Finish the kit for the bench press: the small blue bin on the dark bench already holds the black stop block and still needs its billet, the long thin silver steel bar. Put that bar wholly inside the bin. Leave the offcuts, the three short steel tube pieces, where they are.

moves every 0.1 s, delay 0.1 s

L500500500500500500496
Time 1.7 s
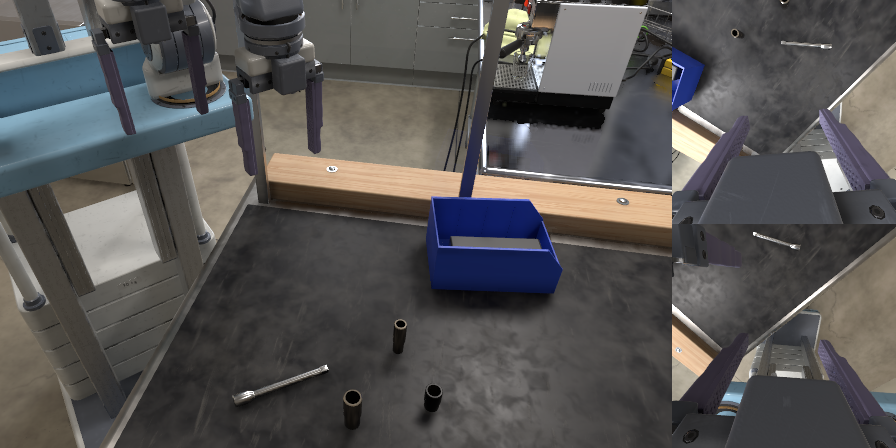C539 R449576391500600500417500445080e380495407 L484589389500600500417500445080e447495445

R499500499 L499504498500498500500
R496500497 L499510496500495500495
R492500493 L498520491500489500500
R488500489 L497529487501484501496
R484500484 L496536483501480501500
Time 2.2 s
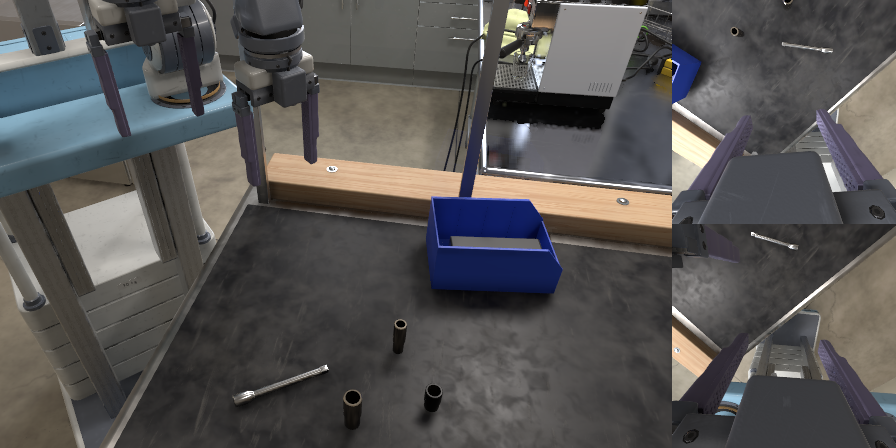C539 R447576389500600500417500445080e378495407 L484595387500600500423500436069e449497441

R480500480 L496540482501479501496
R477500478 L495541481500478500500
R476499477 L495541482500478500497
R477500478 L495541481500477501500
R479499480 L496541481500477501496
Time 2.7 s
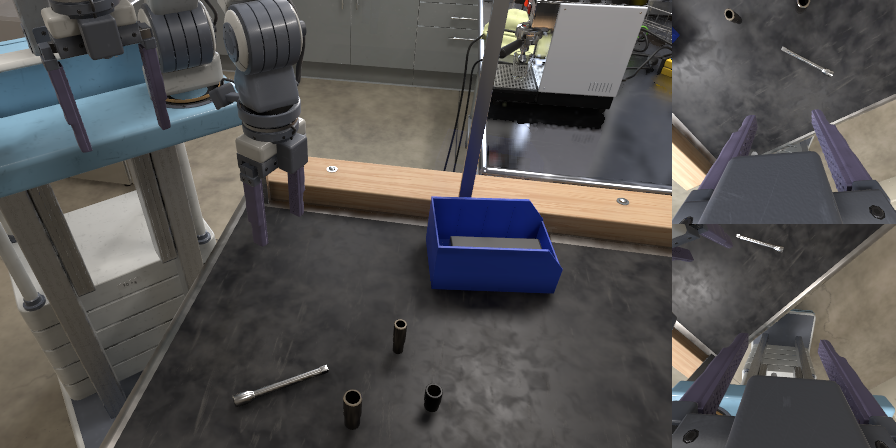C539 R438576380500600500417501445080e372494407 L482613379498600501448500414062e455503428

R482500483 L496541481500478501500
R485500486 L496541482500478501497
R489500490 L496541482500478501500
R493500493 L497542483500477501496
R496500496 L496542483500478501500
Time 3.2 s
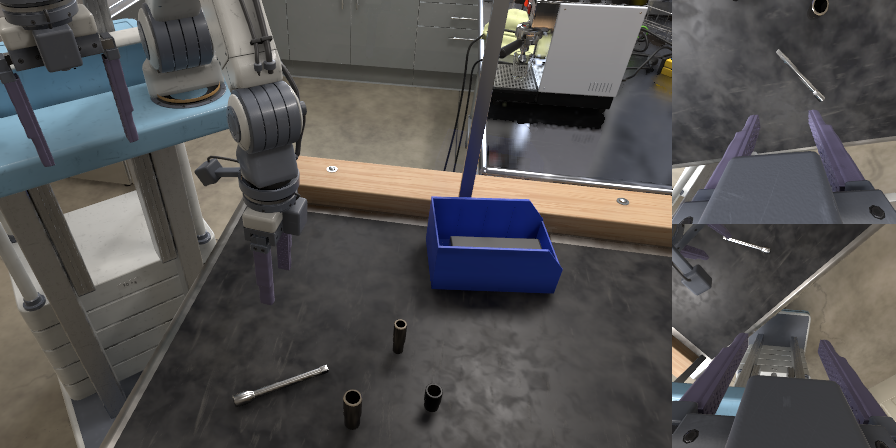C539 R432576374500600500417500445080e369493407 L480631371496600501480500402051e460513414

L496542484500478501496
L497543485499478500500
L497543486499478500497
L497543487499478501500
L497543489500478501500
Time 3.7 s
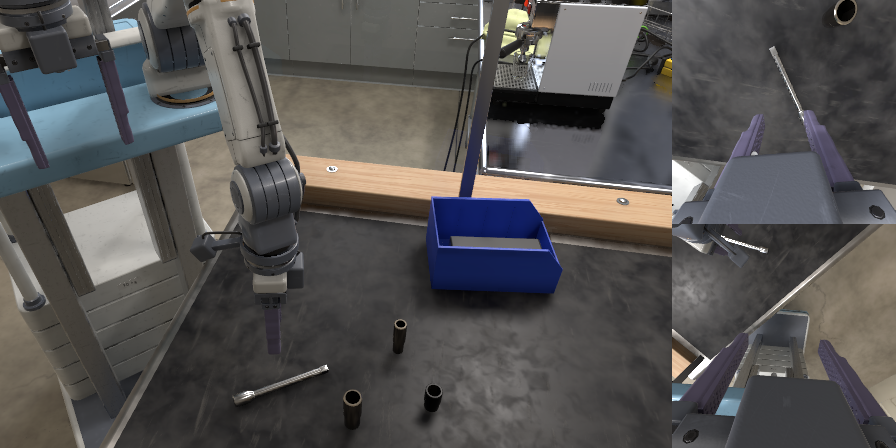C539 R431576374500600500417500445080e368493407 L479650364495600500514500401044e464527403

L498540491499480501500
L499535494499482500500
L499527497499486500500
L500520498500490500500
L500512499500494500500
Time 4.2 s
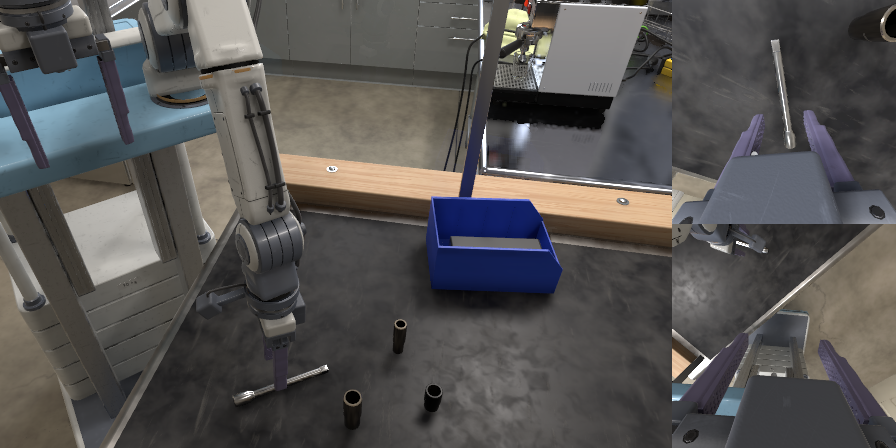C539 R431576374500600500417500445080e368493407 L478665362495600498539500408044e466537397

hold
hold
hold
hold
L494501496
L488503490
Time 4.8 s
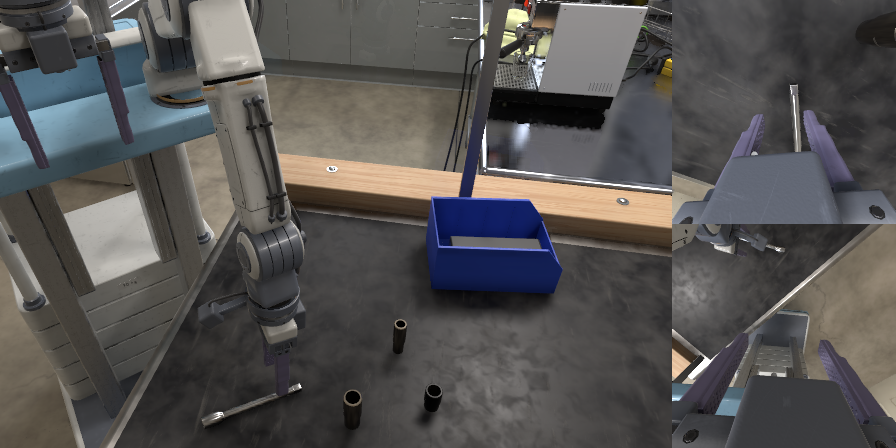C539 R431576374500600500417500445080e369493407 L478666361495600498541500409044e466539396

L479505483
L474507479500499501500
L475512481
L481515485
L490515491
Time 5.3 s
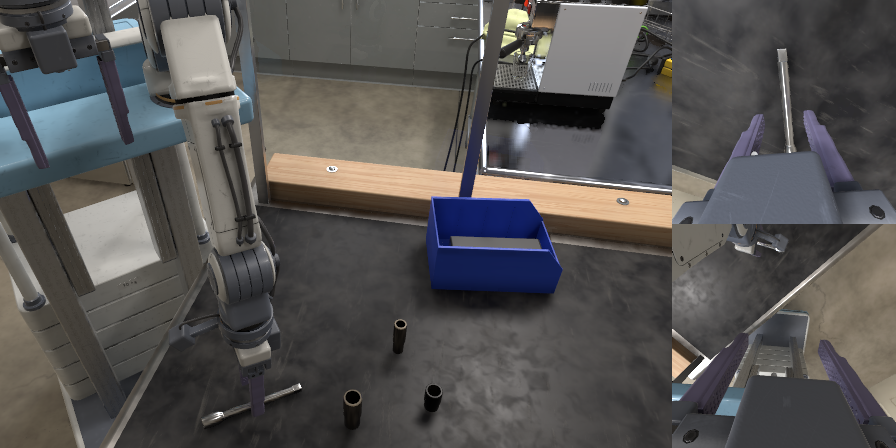C539 R431576374500600500417500445080e369493407 L469670354494600498542501409044e460544391

L495512496
L499507499
hold
L500501500
L500500500500500500460
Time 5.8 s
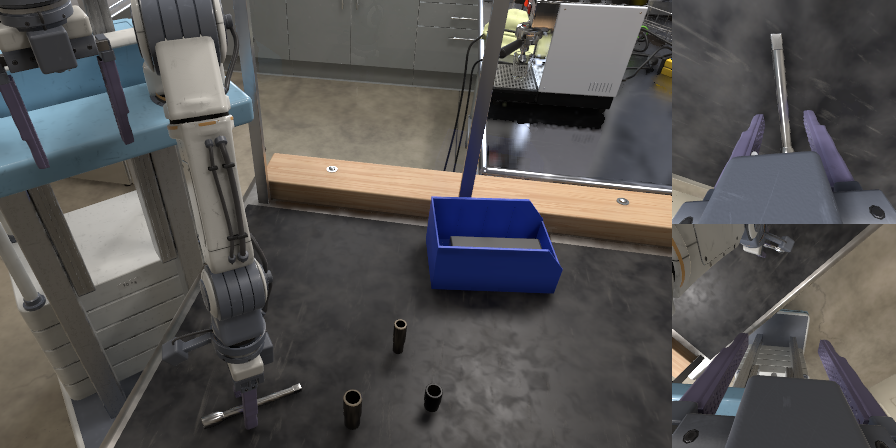C539 R431576374500600500417500445080e368493407 L467673353494600498542500409044e460547390

L500500500500500500460
L500500500500500500465
hold
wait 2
L500491500
L500480500
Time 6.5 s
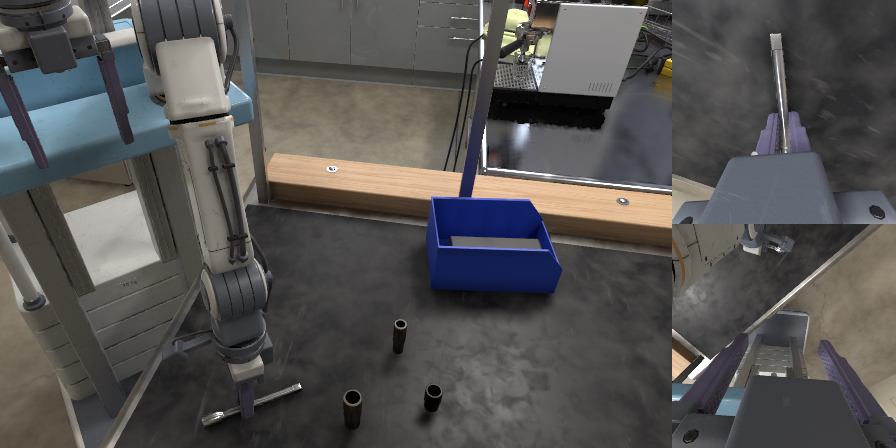C539 R431576374500600500417500445080e368493407 L467673353494600498542501409010e459546390

R499499500 L500463500
L501450501
L504441504500502500500
R500500500 L511439509500503500500
L523447519501505500500
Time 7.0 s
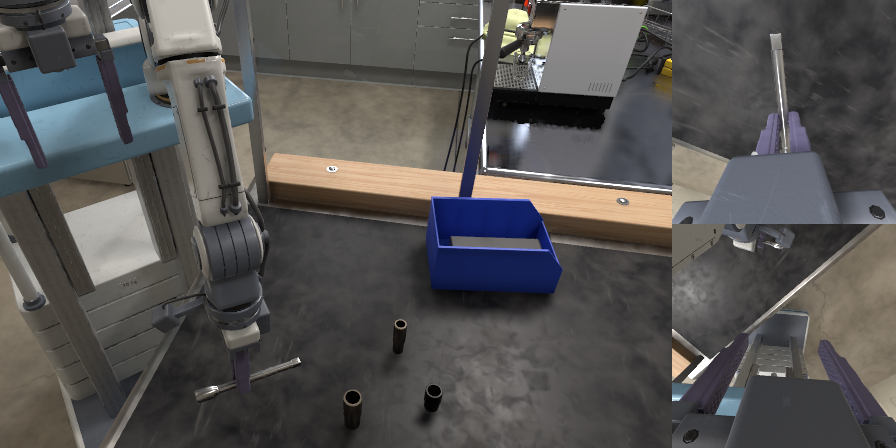C539 R431576374500600500417500445080e368493407 L469652354494600497540500408010e458530398

L535458528501506500500
L545472536501507500500
L550483539501507500500
L552491542501507500500
L552496542501506500500
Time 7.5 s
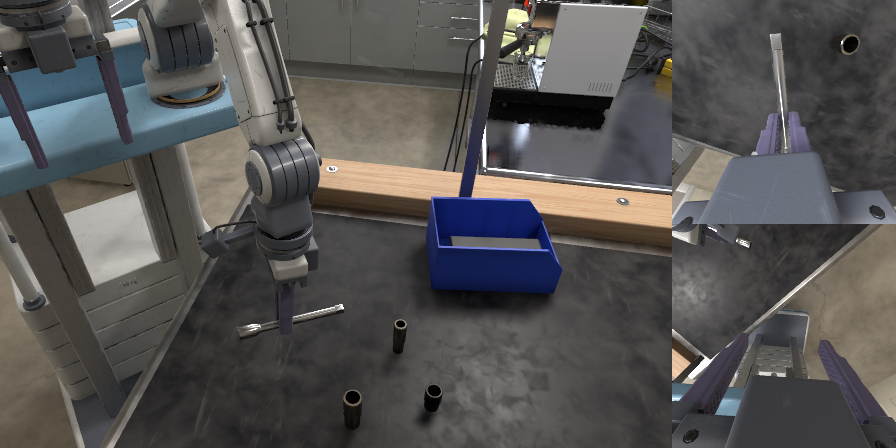C539 R431576374500600500417500445080e368493407 L487640368493600499531501405010e467520410

L552499542501506500500
L553500542501507500500
L553500542501507500500
L553499543501507500500
L553499543501506499500
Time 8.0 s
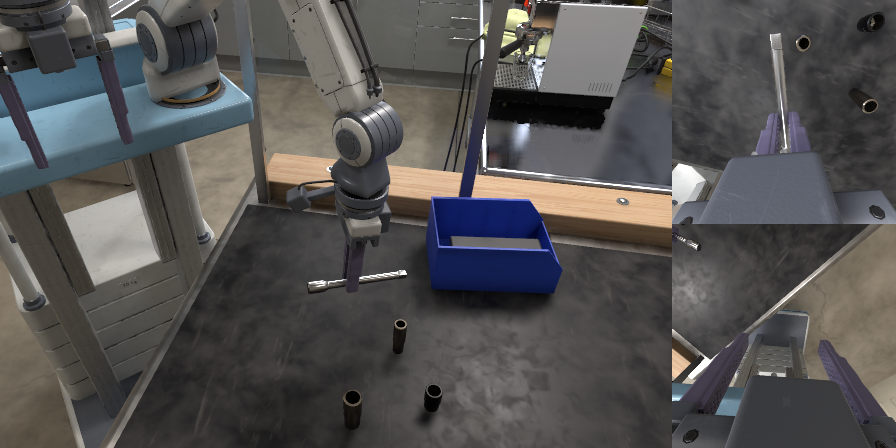C539 R431576374500600500417500445080e368493407 L511639387493600500521502402010e480521420

L552500543501506499500
L553500542500507499500
L553500542501507500500
L553500542501507500500
L553499542501506500500
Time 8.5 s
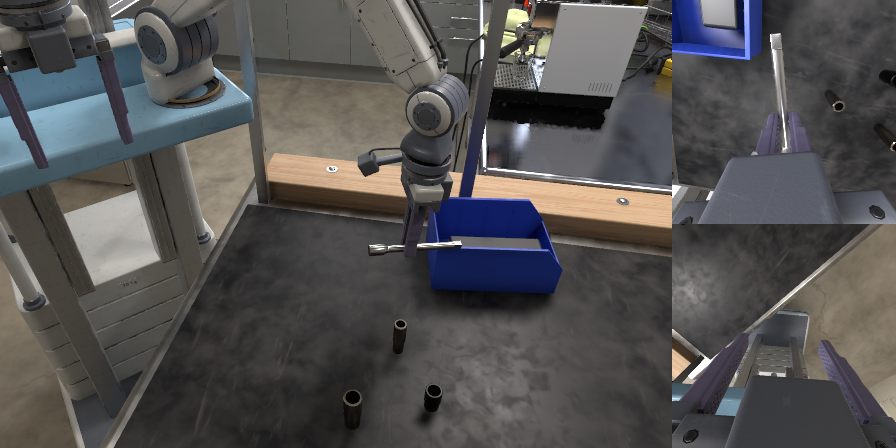C539 R431576374500600500417500445080e368493407 L534639406493600502511503401010e492525431

L553499542501506500500
L553499543501507499500
L552500542501507499500
L552500542500507499500
L549500540500506500500
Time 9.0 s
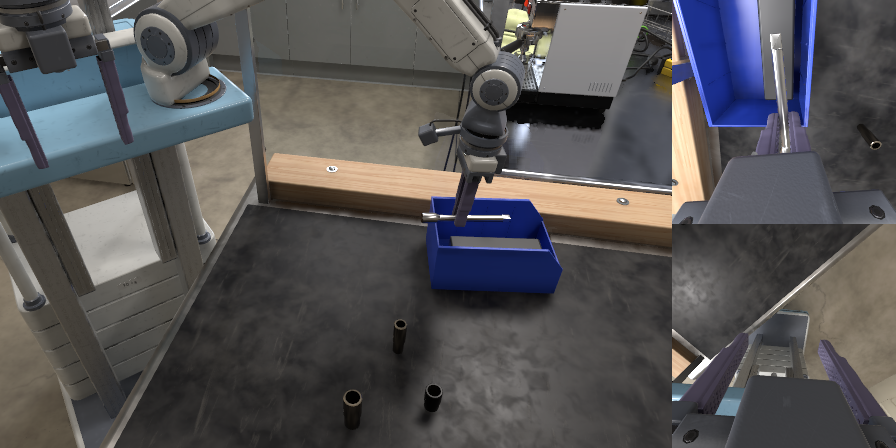C539 R431576374500600500417500445080e368493407 L557639424494600503501503400010e504534441

L545500536501505500500
L535500528501504500500
L525499520501503499500
L514499511
hold
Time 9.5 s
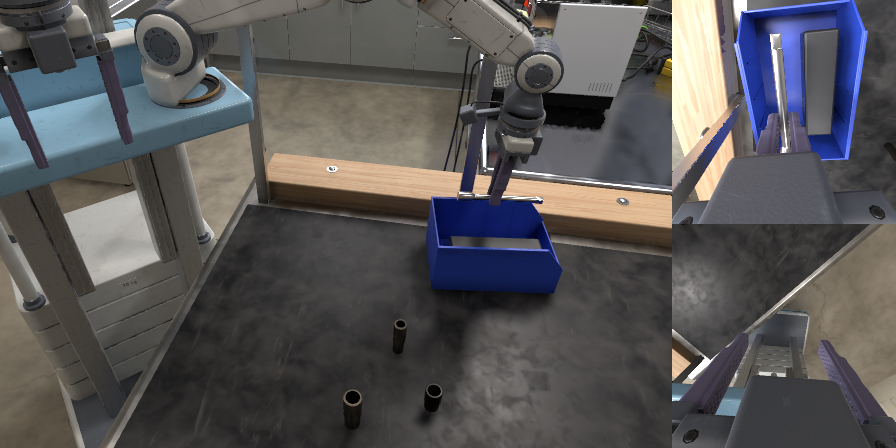C539 R431576374500600500417500445080e368493407 L571639436494600504495504400010e510545447

hold
hold
L500509501
L500521502
L500540503501500500500
L500552502
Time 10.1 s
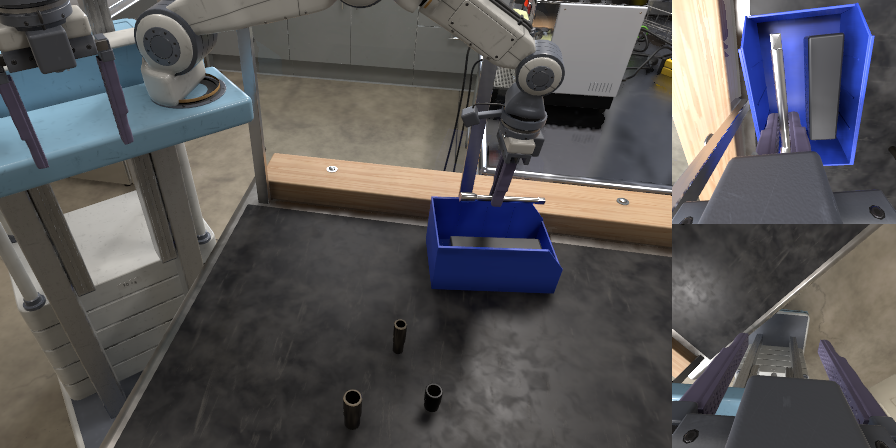C539 R431576374500600500417500445080e368493407 L572644436494600505495504400010e512549447

L500557501501500500500
L500554501
L500545500
L500537500
L500526500
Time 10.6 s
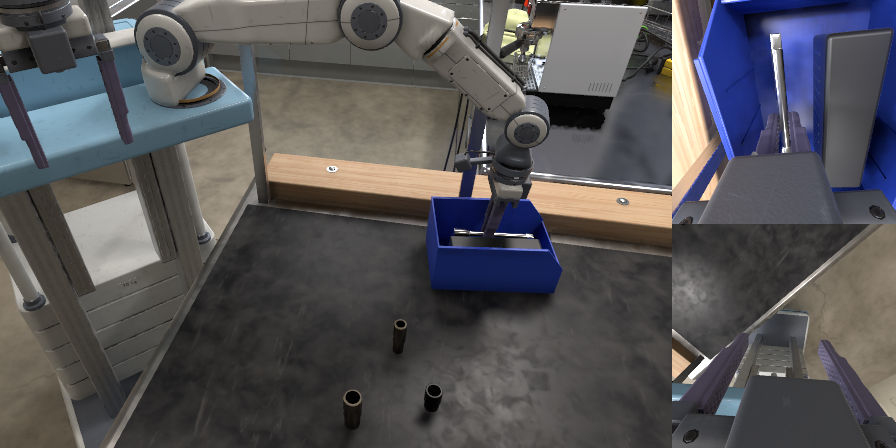C539 R431576374500600500417500445080e368493407 L572666437494600506495505400010e515565446

L500517500
L500509500
hold
hold
hold
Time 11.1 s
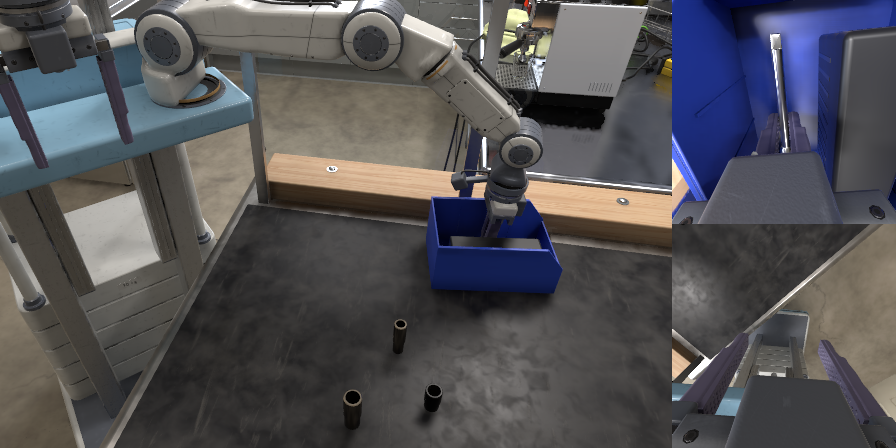C539 R431576374500600500417500445080e368493407 L572673437494600506495505400010e516569446

L500500500500500500514
hold
hold
hold
L500494500
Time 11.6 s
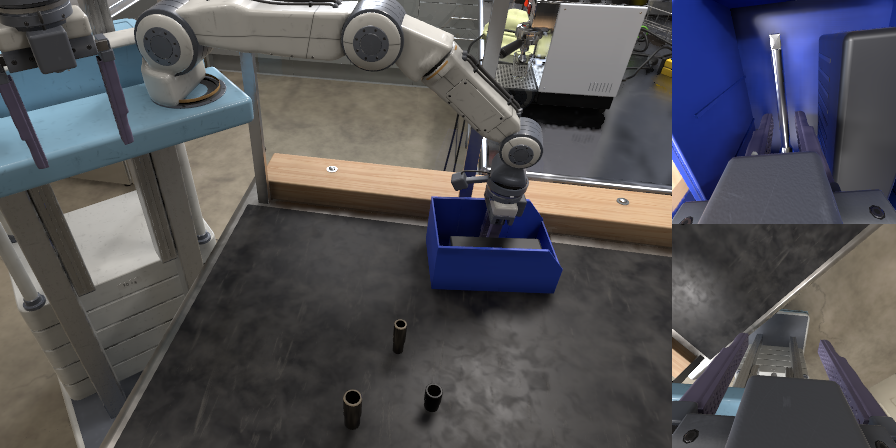C539 R431576374500600500417500445080e368493407 L572673437494600506495505400024e516569446

L500484500
L500468500
L500452500
L500440500
L499434500
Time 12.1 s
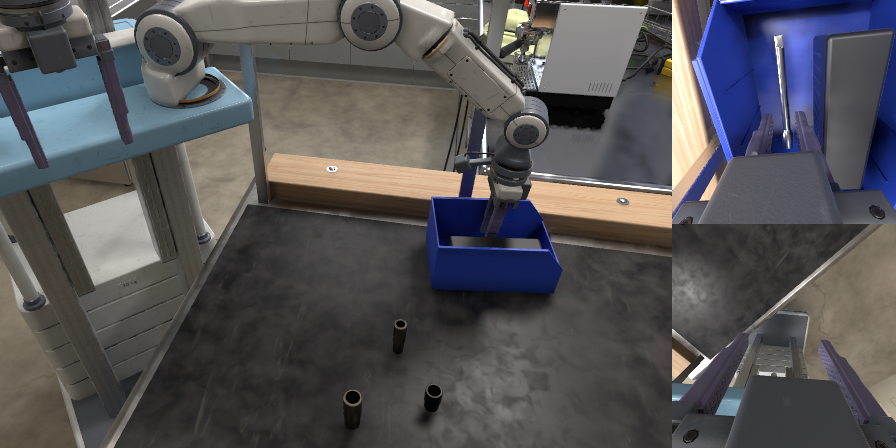C539 R431576374500600500417500445080e368493407 L572658437494600506495505400024e514557447

L499433500
L499433500
L500438500
L500447500
L500461500500500500540
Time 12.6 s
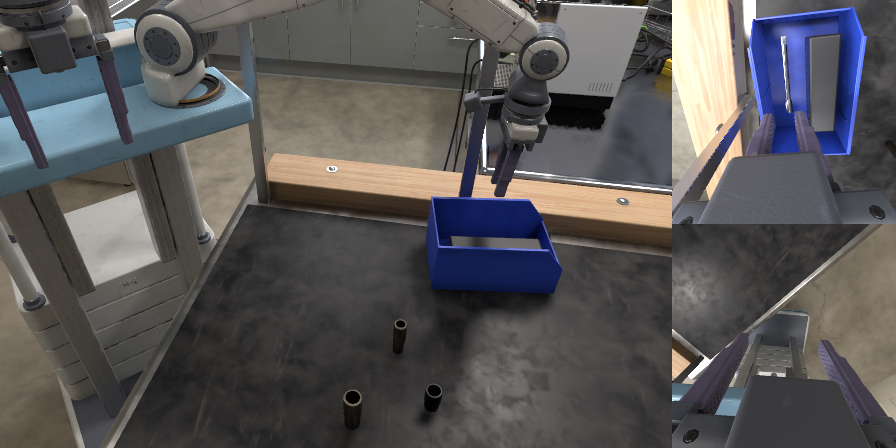C539 R431576374500600500417500445080e368493407 L572630437494600506495505400024e509540448

L500474500500500500540
L499486500500500500535
hold
L500498500
hold
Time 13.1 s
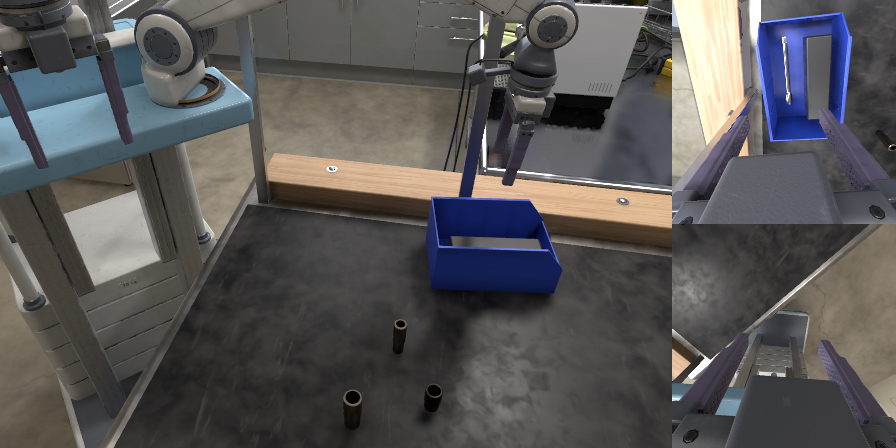C539 R431576374500600500417500445080e368493407 L572623437494600506495505400080e507537448

hold
hold
hold
hold
hold
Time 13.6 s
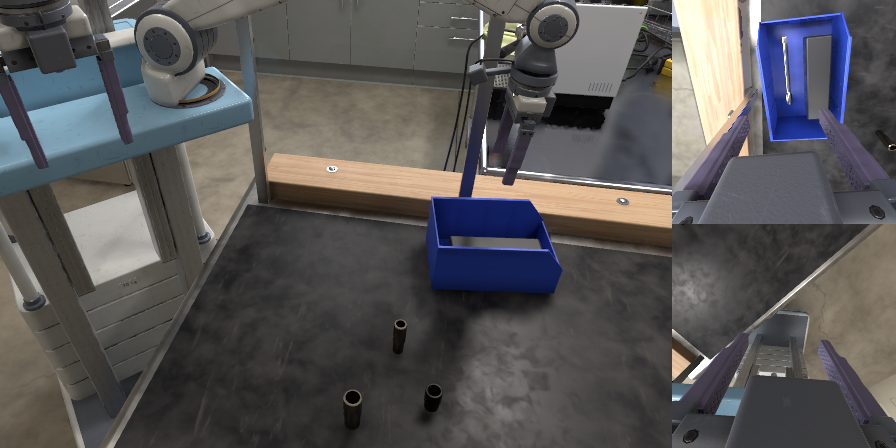C539 R431576374500600500417500445080e368493407 L572623437494600506495505400080e507537448

hold
hold
hold
hold
hold
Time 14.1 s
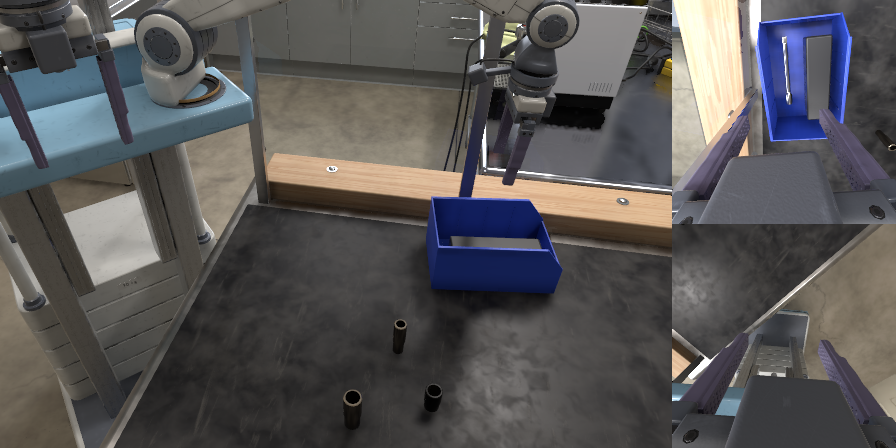C539 R431576374500600500417500445080e368493407 L572623437494600506495505400080e507537448

done
